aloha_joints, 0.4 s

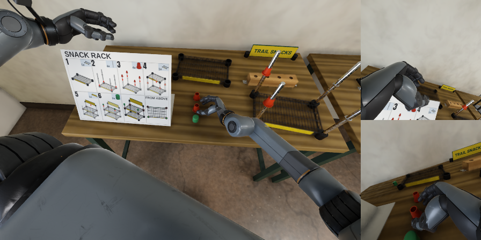R joints 41 23 -65 66 -110 8 -134, 554 159 36, -7 81 -58, 100 9 0, 45, tips 17 16 124, 26 78 125, 6 78 124, -13 40 66. L joints -58 62 60 130 114 -32 45, 433 445 372, 51 -76 -41, -83 -55 -1, 33, tips 17 -22 124, 26 -71 125, 6 -71 124, -13 -40 67. Torso joints 751. Base. Camera 111 33 642, 47 25 -85, 47 -88 0
[-1.020, 1.082, 1.047, 2.267, 1.997, -0.551, 0.787, 0.34, 0.017, -0.022, 0.124, 0.026, -0.071, 0.125, 0.006, -0.071, 0.124, -0.013, -0.040, 0.067, 0.715, 0.398, -1.133, 1.152, -1.916, 0.140, -2.346, 0.47, 0.017, 0.016, 0.124, 0.026, 0.078, 0.125, 0.006, 0.078, 0.124, -0.013, 0.040, 0.066, 0.751, 0.000, 0.000, 0.000]

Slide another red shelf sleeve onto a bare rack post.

[-1.019, 1.083, 1.047, 2.267, 1.997, -0.551, 0.787, 0.34, 0.017, -0.022, 0.124, 0.026, -0.071, 0.125, 0.006, -0.071, 0.124, -0.013, -0.040, 0.066, 0.756, 0.328, -1.201, 1.052, -1.869, 0.081, -2.355, 0.48, 0.017, 0.016, 0.124, 0.026, 0.078, 0.125, 0.006, 0.078, 0.124, -0.013, 0.041, 0.067, 0.751, 0.000, 0.000, 0.000]
